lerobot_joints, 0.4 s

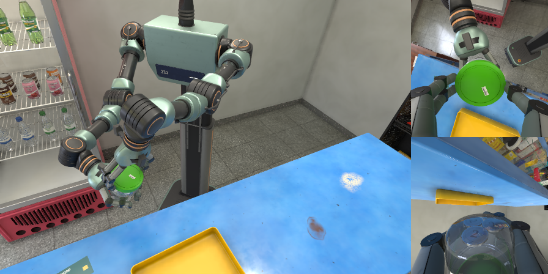R joints 53 -11 45 59 -77 -168, 693 89 99, 15 92 -36, -99 15 -4, 18, tips 0 -21 144, 12 13 145, -12 16 144. L joints 80 -7 36 -160 112 166, 689 83 193, 0 -33 -94, -88 45 -16, 79, tips 0 50 145, 12 -47 147, -12 -46 147. Torso joints 932. Camera 1053 408 718, -73 -22 -64, -32 95 5
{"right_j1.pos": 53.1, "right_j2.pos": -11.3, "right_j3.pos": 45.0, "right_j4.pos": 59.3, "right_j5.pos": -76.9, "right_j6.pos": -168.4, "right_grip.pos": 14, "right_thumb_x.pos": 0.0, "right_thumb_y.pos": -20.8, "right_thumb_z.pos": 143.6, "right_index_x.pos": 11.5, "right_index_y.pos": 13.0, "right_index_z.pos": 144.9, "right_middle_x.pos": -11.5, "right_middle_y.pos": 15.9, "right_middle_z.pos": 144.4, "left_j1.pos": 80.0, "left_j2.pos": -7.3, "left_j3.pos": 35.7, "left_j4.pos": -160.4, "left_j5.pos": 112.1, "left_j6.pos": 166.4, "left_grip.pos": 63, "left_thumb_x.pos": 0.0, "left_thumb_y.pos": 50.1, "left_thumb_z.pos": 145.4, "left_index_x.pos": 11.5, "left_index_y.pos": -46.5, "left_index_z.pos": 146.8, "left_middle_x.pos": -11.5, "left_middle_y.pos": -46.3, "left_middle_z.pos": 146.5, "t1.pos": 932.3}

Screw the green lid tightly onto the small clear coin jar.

{"right_j1.pos": 53.1, "right_j2.pos": -11.3, "right_j3.pos": 45.1, "right_j4.pos": 59.3, "right_j5.pos": -76.9, "right_j6.pos": -168.3, "right_grip.pos": 2, "right_thumb_x.pos": 0.0, "right_thumb_y.pos": 1.4, "right_thumb_z.pos": 134.3, "right_index_x.pos": 11.5, "right_index_y.pos": 4.1, "right_index_z.pos": 142.6, "right_middle_x.pos": -11.5, "right_middle_y.pos": 2.0, "right_middle_z.pos": 140.6, "left_j1.pos": 79.7, "left_j2.pos": -7.5, "left_j3.pos": 35.8, "left_j4.pos": -160.4, "left_j5.pos": 111.9, "left_j6.pos": 166.4, "left_grip.pos": 51, "left_thumb_x.pos": 0.0, "left_thumb_y.pos": 22.8, "left_thumb_z.pos": 141.9, "left_index_x.pos": 11.5, "left_index_y.pos": -23.8, "left_index_z.pos": 144.4, "left_middle_x.pos": -11.5, "left_middle_y.pos": -22.5, "left_middle_z.pos": 143.6, "t1.pos": 932.3}
